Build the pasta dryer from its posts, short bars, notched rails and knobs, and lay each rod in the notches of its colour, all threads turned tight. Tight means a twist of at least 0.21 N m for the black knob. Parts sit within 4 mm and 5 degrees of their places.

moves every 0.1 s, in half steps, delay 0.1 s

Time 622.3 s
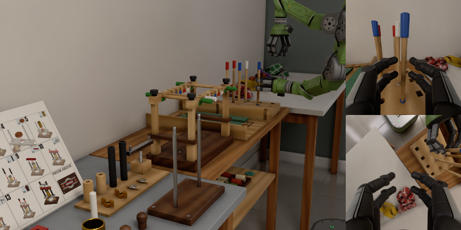C515 R634565784497600498411496455033t518475646i518525647m482524646r482475647e683524728 L605596749428500569569500572024t518520647i518480646m482480647r482520647e657561637

Lt500495500i500504500m500505500r500495500
Lt500495500i500504500m500505500r500494500
Lt500495500i500504500m500505500r500494500
Lt500495500i500504500m500505500r500494500
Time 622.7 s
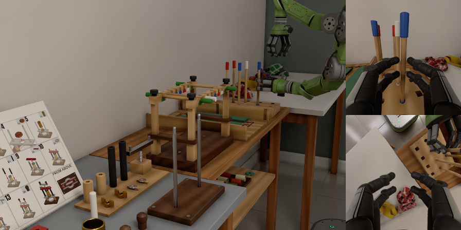C515 R634565784497600498411496455033t518475646i518525647m482524646r482475647e683524728 L605596749428500569569500572014t518514647i518484646m482486647r482514647e657561637

Lt500495500i500504500m500501500r500497500
Lt500498499i500503499m500505498r500496498
Lt500494497i500510496m500512495r500489495
Lt500490494i500516492m500519491r500483491
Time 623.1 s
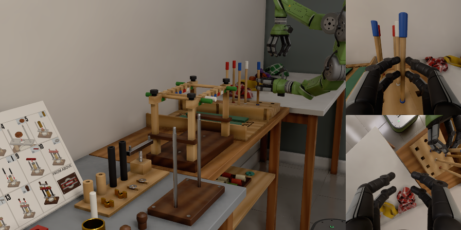C515 R634565784497600498411496455033t518475646i518525647m482524646r482475647e683524728 L605596749428500569569500572009t518511647i518486647m482487647r482512647e657561637

L500496497t500488494i500518492m500520491r500481491
L500488497
L500478497i500516493
L502472496
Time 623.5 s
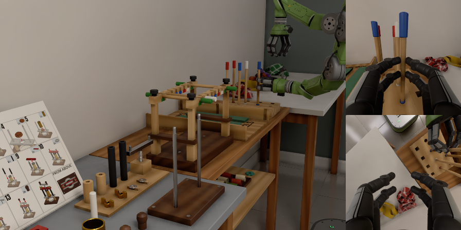C515 R634565784497600498411496455033t518475646i518525647m482524646r482475647e683524728 L605595749428500569569500572007t518510646i518488646m482488647r482511646e657561637

L502468496
L502462499
L500462497
L500462497
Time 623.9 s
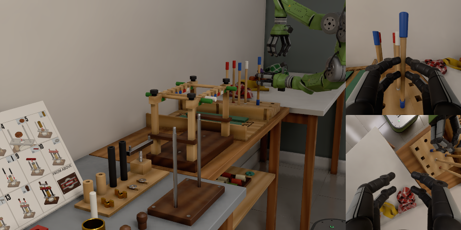C515 R634565784497600498411496455033t518475646i518525647m482524646r482475647e683524728 L605589749428500569569500572007t518510646i518488646m482488647r482511646e657561634

L500466497
L500476497
L500484497
hold
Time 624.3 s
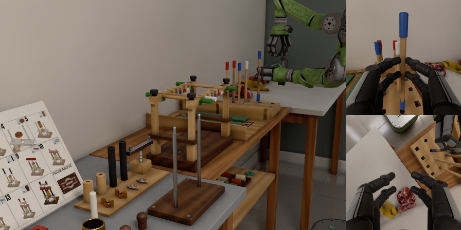C515 R634565784497600498411496455033t518475647i518525647m482524646r482475647e683524728 L605582749428500569569500572007t518510646i518488646m482488647r482511646e657561632

hold
hold
L497480490499498496500
L492460481497496490500
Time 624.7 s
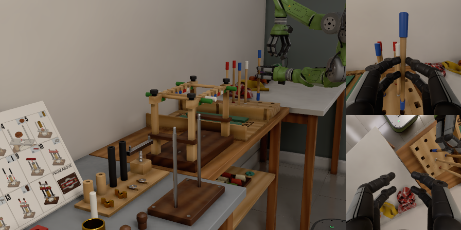C515 R634565784497600498411496455033t518475646i518525647m482524646r482475647e683524728 L604582749428500569569500572007t518510646i518488646m482488647r482511646e657561631

L481442464493496485500
L471434444488496479500
L461428429487496474500
L456432422485496471500
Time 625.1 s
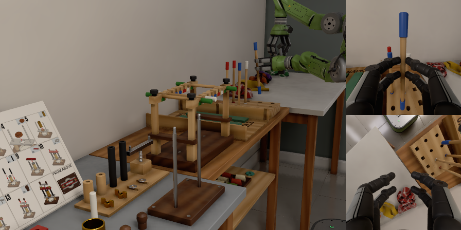C515 R634565784497600498411496455033t518475646i518525647m482524646r482475647e683524728 L600570740427514566567496574007t518510646i518488646m482488647r482511646e658560623

L450440417484496470500
L446448415482496468500
L439462413481496469500
L433474413480496468500
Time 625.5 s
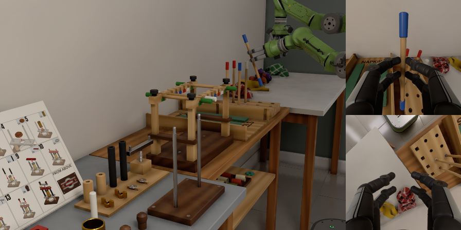C515 R634565784497600498411496455033t518475646i518525647m482524646r482475647e683524728 L588558723431538562563490577007t518510646i518488646m482488647r482511646e659555615

L429488413480496468500e485482517
L427496415480496468500
L429502413478496466500
L430504412478496466500
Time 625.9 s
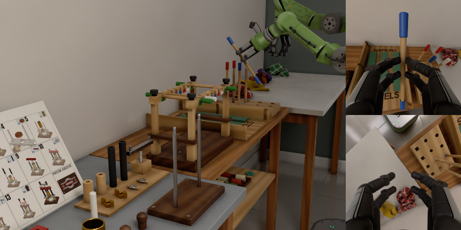C515 R634565784497600498411496455033t518475646i518525647m482524646r482475647e683524728 L573557704441562553559487580007t518510646i518488646m482488647r482511646e656550617

L432498408477498467500
L435494406478498469500
L439492403478498469500
L440494402476498470500
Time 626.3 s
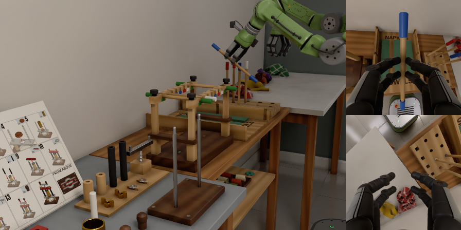C515 R634565784497600498411496455033t518475646i518525647m482524646r482475647e683524728 L560557685458581541555486583007t518510646i518488646m482488647r482511646e646543622

L439496403476498470500
L439500403478498472500
L438504406479498473500
L437506407477500475500
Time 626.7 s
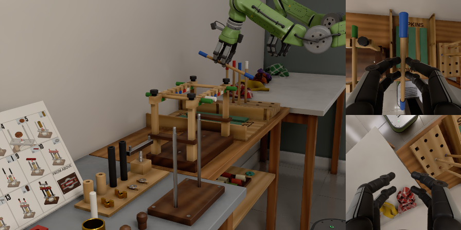C515 R634565784497600498411496455033t518475646i518525647m482524646r482475647e683524728 L547557664476593527551488585007t518510646i518488646m482488647r482511646e630533624

L437506407477500477500
L438510409478500479500
L437512407479498481500
L435512409481498482500
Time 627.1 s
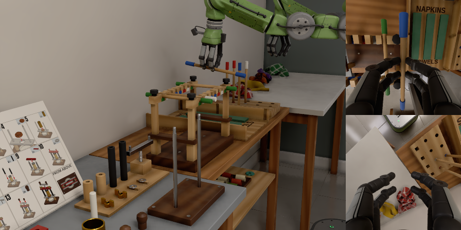C515 R634565784497600498411496455033t518475647i518525647m482524646r482475647e683524728 L533559645493599513549492587007t518510646i518488646m482488647r482511646e613521623

L436512410483500485500
L436514410485500491500
L439514410490500497500
L444514417495502504500
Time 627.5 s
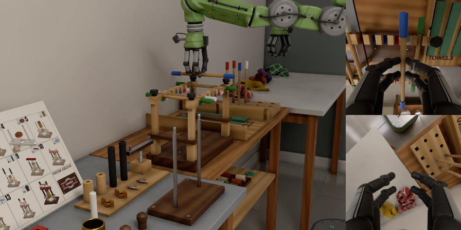C515 R634565784497600498411496455033t518475647i518525647m482524646r482475647e683524728 L519562625504600502548497587007t518510646i518488646m482488647r482511646e596509619

L454512429498502507500
L465514449498502507500
L480520472
L494526492498500504500
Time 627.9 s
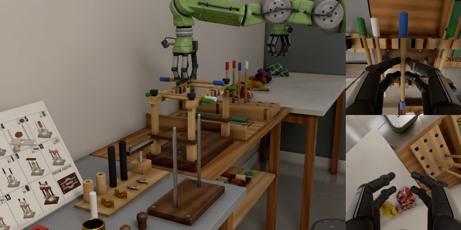C515 R634564783497600498411497455033t518475647i518525647m482524646r482475647e683524728 L510565612502600500550499587007t518510646i518488646m482488647r482511646e587505612

L501520502
L504510502
hold
hold
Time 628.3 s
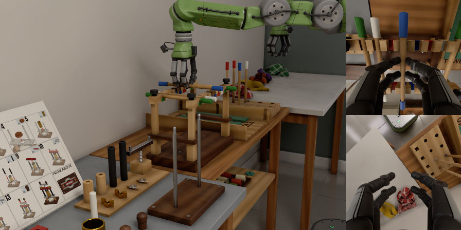C515 R634565784497600498411497455033t518475647i518525647m482524646r482475647e683524728 L509569611501600500550500587007t518510646i518488646m482488647r482511646e587507612

hold
hold
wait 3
L505496503
hold
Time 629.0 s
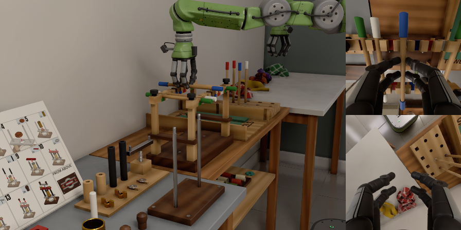C515 R634565784497600498411497455033t518475646i518525647m482524646r482475647e683524728 L509569611500600500549500587007t518510646i518488646m482488647r482511646e587508612

hold
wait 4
L506504501
L507510499
L507516499
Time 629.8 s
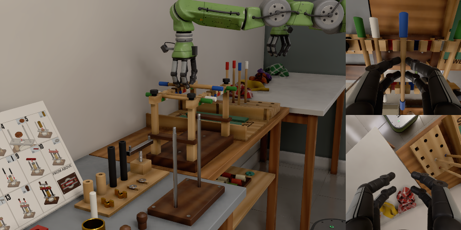C515 R634565784497600498411497455033t518475647i518525647m482524646r482475647e683524728 L510569612500600500549500587007t518510646i518488646m482488647r482511646e587508612

L504518499
L504518499
L503514500
L504510499
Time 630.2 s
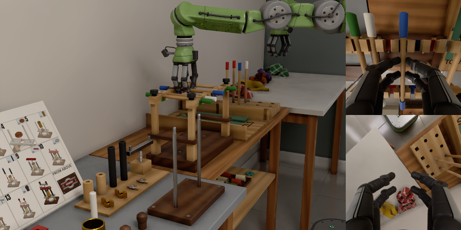C515 R634565783497600498411497455033t518475646i518525647m482524646r482475647e683524728 L510573612500600500549500587007t518510646i518488646m482488647r482511646e588510612

hold
hold
L503498500t500492497i500513495m500515494r500486495
Lt500497499i500504498m500505498r500495498
Lt500501500i500499500m500499500r500501500
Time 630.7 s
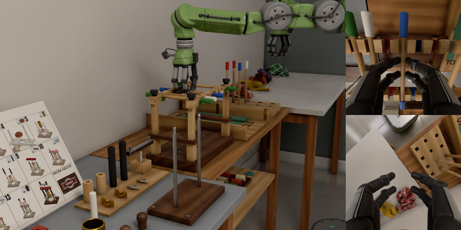C515 R634565784497600498411497455033t518475646i518525647m482524646r482475647e683524728 L510575612500600500550500587007t518510646i518488646m482488647r482511647e588511612

Lt500501500i500499500m500499500
Lt500502500i500498500m500499500r500502500
Lt500502500i500498500m500498500r500502500
Lt500504500i500496500m500496500r500504500
Li500497500
Lt500503500i500499500r500504500
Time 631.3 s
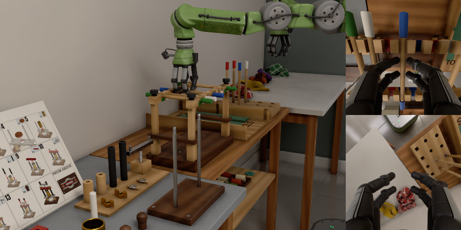C515 R634565784497600498411497455033t518475647i518525647m482524646r482475647e683524728 L510575612500600500550500587014t518514646i518484646m482484647r482514647e588511612

hold
Lt500501500i500500501
Lt500501500
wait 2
L503478500
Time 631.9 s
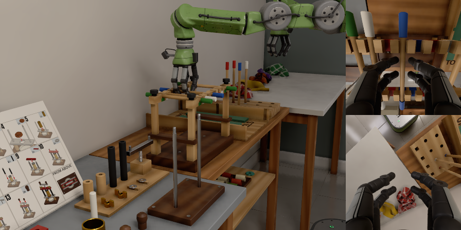C515 R634565784497600498411497455033t518475646i518525647m482524646r482475647e683524728 L510575612500600500549500587019t518518646i518482647m482482647r482518647e588511612

L505460503501500502500
L512458518501500504500
L521468537502498509500
L532472559505496516500
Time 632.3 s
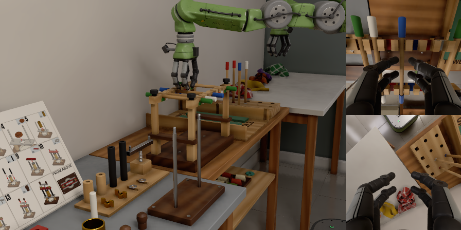C515 R634565783497600498411497455033t518475646i518525647m482524646r482475647e683524728 L511569613499600500549500587020t518518646i518482647m482482647r482518647e589510613

L541474577507496522500i500499499
L548476590510496525500
L550478595512498528500i500499500
L551482597512498531500
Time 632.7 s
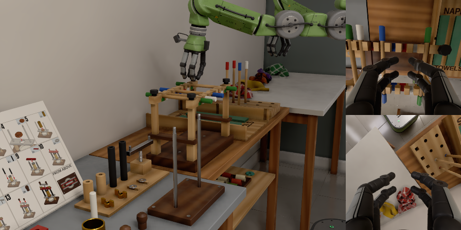C515 R634565784497600498411497455033t518475646i518525647m482524646r482475647e683524728 L518563628483598505547504588020t518518646i518482646m482482647r482518647e603520618

L550484598513498533500
L550488598515500532500
L550490598515502532500t500501500m500499500r500501500
L550494595515504532500
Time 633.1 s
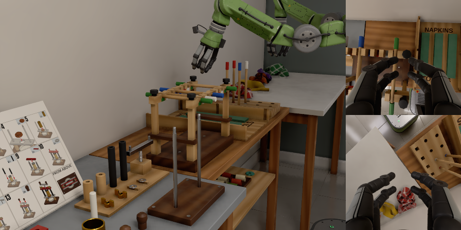C515 R634565784497600498411497455033t518475646i518525647m482524646r482475647e683524728 L528560649461591513544506589021t518518646i518481647m482482647r482518647e621533623

L550498595515504532500
L552504594516506533500
L552512594516508533500
L554526590516508533500
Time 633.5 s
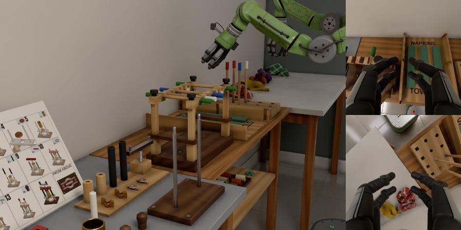C515 R634565784497600498411497455033t518475646i518525647m482524646r482475647e683524728 L537559670441577523545508589022t518519646i518481647m482481647r482519647e637543624

L554538585518508532500
L559540584519510531500
L562538581519512531500
L565538576518512529500
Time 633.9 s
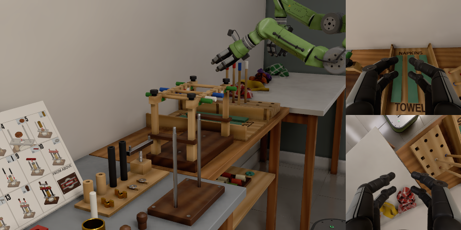C515 R634565784497600498411496455033t518475646i518525647m482524646r482475647e683524728 L549565690427558535549508587022t518519646i518481647m482481647r482519647e651552620

L568540573518512526500
L572544571520514525500
L572550565520514525500t500501500i500499500m500499500r500501500
L572554562520514522500
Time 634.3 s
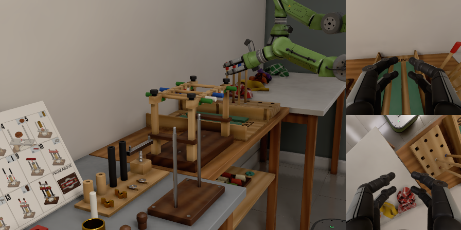C515 R634565784497600498411496455033t518475646i518525647m482524646r482475647e683524728 L563572706421538548554507584022t518519646i518481647m482481647r482519647e658557614

L571556561522514521500
L570558559522514518500
L570558559521516517500
L566554557518514514500
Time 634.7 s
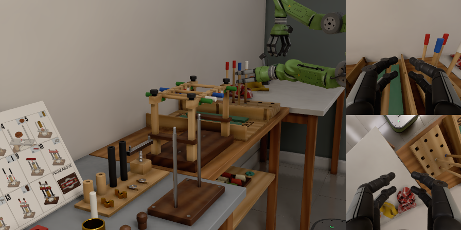C515 R634565784497600498411496455033t518475647i518525647m482524646r482475647e683524728 L578584720422518560561504579023t518520646i518480647m482480647r482520647e659563613

L560548550517512512500
L547536540515510509500
L534526530511508507500
L509514524
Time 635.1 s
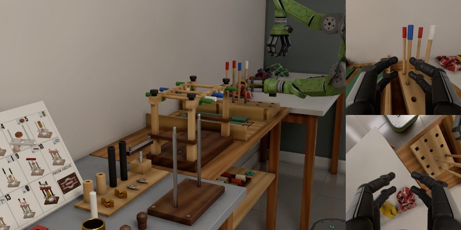C515 R634565784497600498411496455033t518475646i518525647m482524646r482475647e683524728 L591594731426503568568501574023t518520646i518480647m482480647r482520647e657565619

L491504520503502500500
L486498511
hold
L499498498
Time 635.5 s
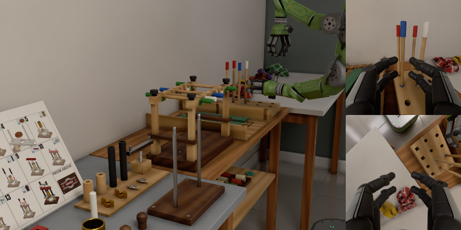C515 R634565784497600498411496455033t518475646i518525647m482524646r482475647e683524728 L591596736428500569569500572023t518520646i518480647m482480647r482520647e656564625

hold
hold
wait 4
L498498494
hold
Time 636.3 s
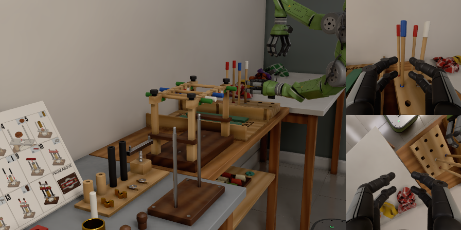C515 R634565784497600498411496455033t518475646i518525647m482524646r482475647e683524728 L590596736428501569569500572023t518520646i518480647m482480647r482520647e656564625

hold
hold
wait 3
L487498510
L475498523501500502500
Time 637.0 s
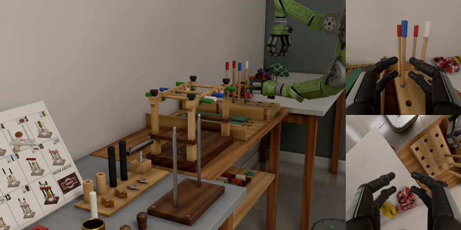C515 R634565784497600498411496455033t518475646i518525647m482524646r482475647e683524728 L590596736428501569569500572023t518520646i518480647m482480647r482520647e656564625

L466498532
L466500532
L470498526
L478498520
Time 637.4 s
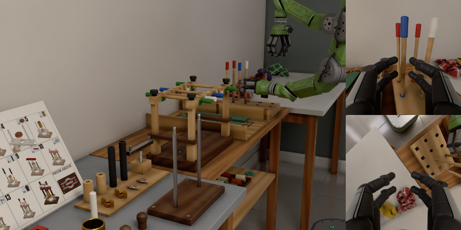C515 R634565784497600498411496455033t518475647i518525647m482524646r482475647e683524728 L583596743428499569569500572023t518520646i518480647m482480647r482520647e652563633

L489498509
hold
hold
Lt500497500i500503500m500504500r500496500
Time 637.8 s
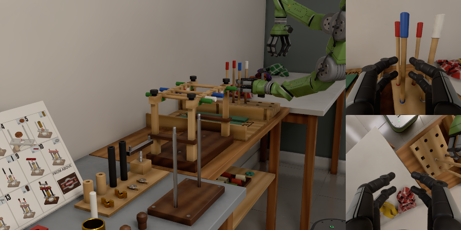C515 R634565784497600498411496455033t518475646i518525647m482524646r482475647e683524728 L580596745428500569569500572023t518520646i518480647m482480647r482520647e650561637

Lt500495500i500505500m500506500r500494500
Li500505500m500506500r500494500
Lt500495500i500506499m500507499r500494499
Lt500495500i500506499m500507499r500494499
